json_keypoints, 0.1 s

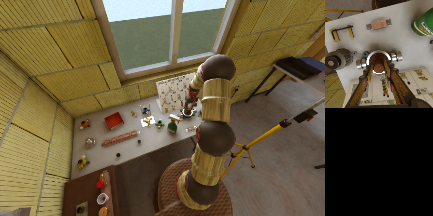R 555 -296 96, 1 -1 -100, 19 98 0, 32. Base. Camera 56 155 945, 56 -23 -79, -38 -93 0
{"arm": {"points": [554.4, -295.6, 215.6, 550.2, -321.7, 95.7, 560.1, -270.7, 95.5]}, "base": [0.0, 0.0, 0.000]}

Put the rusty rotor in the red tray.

{"arm": {"points": [556.5, -293.3, 266.3, 555.3, -303.8, 146.3, 559.1, -284.1, 146.2]}}
